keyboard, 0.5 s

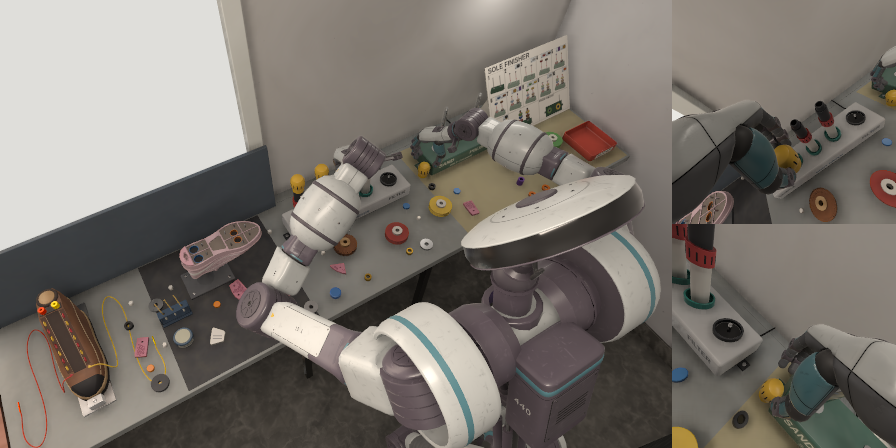R 338 1310 1230, 0 100 0, -75 -1 66, 53, tips 21 21 153, 34 95 154, 9 95 154. L 48 1117 954, 0 100 -1, 41 -1 -91, 35, tips 21 -29 153, 34 -85 155, 9 -84 154. Base. Camera 1403, 1 81 58, 100 -1 0

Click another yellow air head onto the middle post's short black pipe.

L> a9 r4 w92 e2 x15
